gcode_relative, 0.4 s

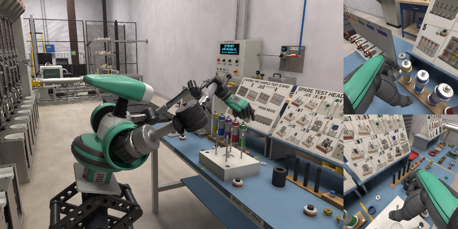R 671 -197 1080, 46 22 -86, 43 -90 0, 51, tips 15 1 125, 15 92 125, 6 43 74, -10 40 66, -21 39 59. L 721 194 1021, 43 -26 -86, -49 -87 2, 51, tips 15 -2 124, 15 -92 125, 6 -44 74, -10 -40 66, -21 -39 60. Base. Camera -129 -1199 1407, 38 89 -25, 92 -39 0

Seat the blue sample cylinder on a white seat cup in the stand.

T1 G91 G1 X0.0 Y0.0 Z0.0 A0.0 B0.0 C0.0 S51.6
T2 G91 G1 X25.5 Y-8.3 Z-5.5 A0.0 B0.0 C0.0 S45.1
T2 M100 (thumb) 0.0 -5.0 0.0
T2 M100 (index) 0.0 5.9 0.1
